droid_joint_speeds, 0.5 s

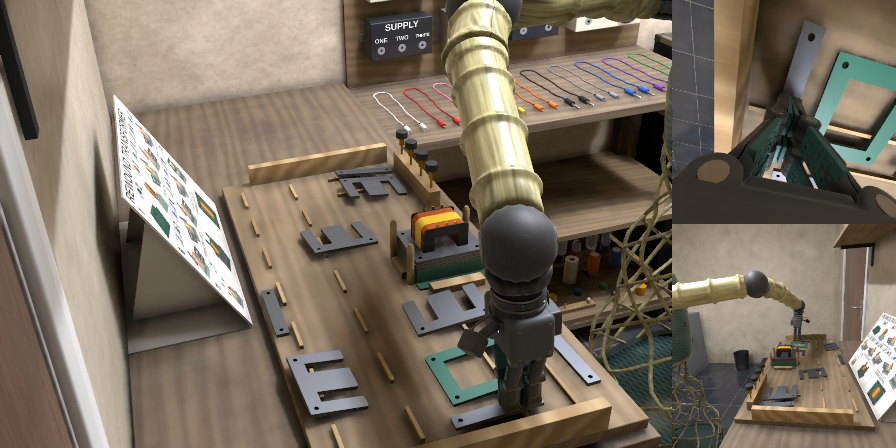R joints 98 -4 63 62 116 72 74, 823 228 50, -8 3 -100, -27 -96 0, 0. Torso joints 622. Camera 1353 739 728, -41 -76 -51, -86 50 -5

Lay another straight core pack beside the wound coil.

[0.06, 0.03, 0.01, 0.13, 0.01, -0.01, 0.08, 1.00, 0.000]
